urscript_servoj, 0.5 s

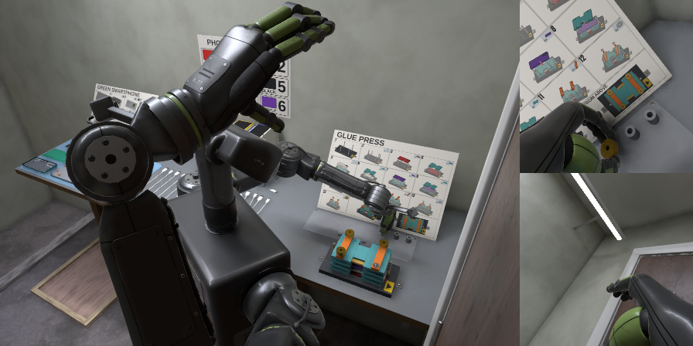R joints 51 140 51 91 -55 73 -140, 57 -201 770, 91 15 -39, 39 4 92, 96, tips 15 -12 123, 21 106 124, 4 106 125, -13 107 122, -28 104 102. L joints 85 15 -105 69 52 -72 94, 631 98 32, 0 0 -100, -89 -45 0, 21, tips 15 -28 124, 24 -63 125, 7 -65 125, -10 -40 59, -21 -41 54. Torso joints 442. Base. Camera -173 -555 920, 38 74 -55, 87 -49 -4
servoj([0.8951, 2.4405, 0.8943, 1.5828, -0.9612, 1.2826, -2.4438]) # right
rq_move(0) # right
set_thumb([0.015, -0.012, 0.123]) # right
set_index([0.021, 0.106, 0.124]) # right
set_middle([0.004, 0.106, 0.125]) # right
set_ring([-0.013, 0.107, 0.122]) # right
set_little([-0.028, 0.104, 0.102]) # right
servoj([1.4890, 0.2591, -1.8289, 1.2029, 0.9153, -1.2490, 1.6357]) # left
rq_move(198) # left
set_thumb([0.015, -0.028, 0.124]) # left
set_index([0.024, -0.063, 0.125]) # left
set_middle([0.007, -0.065, 0.125]) # left
set_ring([-0.010, -0.040, 0.059]) # left
set_little([-0.021, -0.041, 0.054]) # left
set_torso([0.442])
set_base([0.000, 0.000, 0.0000])

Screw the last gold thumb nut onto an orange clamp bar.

servoj([0.9006, 2.4358, 0.8932, 1.5928, -0.9622, 1.2825, -2.4391]) # right
servoj([1.6468, 0.2974, -1.7708, 1.3848, 1.0163, -1.4033, 1.6242]) # left
rq_move(238) # left
set_thumb([0.016, -0.036, 0.122]) # left
set_index([0.023, -0.060, 0.125]) # left
set_middle([0.006, -0.061, 0.124]) # left
set_ring([-0.011, -0.042, 0.057]) # left
set_little([-0.021, -0.042, 0.052]) # left
set_torso([0.444])
set_base([0.000, 0.000, 0.0001])
